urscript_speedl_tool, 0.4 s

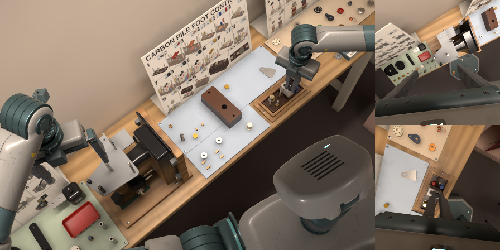R 254 1201 719, 0 100 0, 82 0 -58, 12. L -338 860 321, 0 100 0, 94 0 33, 128. Base. Camera 1260, -8 90 44, 100 9 0

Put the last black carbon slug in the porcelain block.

speedl(in_tool([-0.003, 0.000, 0.005, 0.00, 0.00, 0.00]), a=5) # right
rq_move(255) # right
speedl(in_tool([0.000, 0.000, 0.000, 0.00, 0.00, 0.00]), a=5) # left
rq_move(0) # left
set_base([0.000, 0.000, 0.000])
